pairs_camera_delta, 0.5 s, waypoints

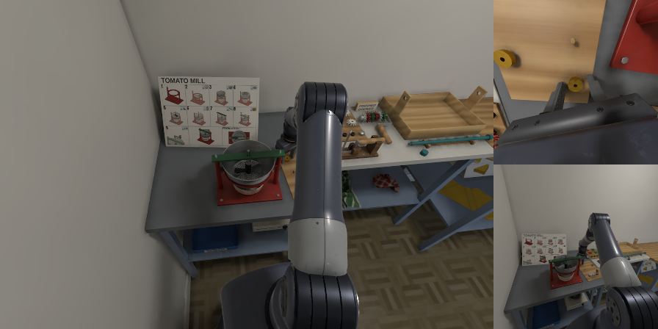R 173 -27 991, 0 63 78, -85 41 -33, 44. Base. Head -12 51. Camera 777, 0 -63 -78

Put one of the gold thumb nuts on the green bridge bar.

position x=+0 y=+0 z=+0 grip=-43 | base forward=+0 left=+0 turn_left=+0.0 | head pan=+0.1 tilt=+0.0
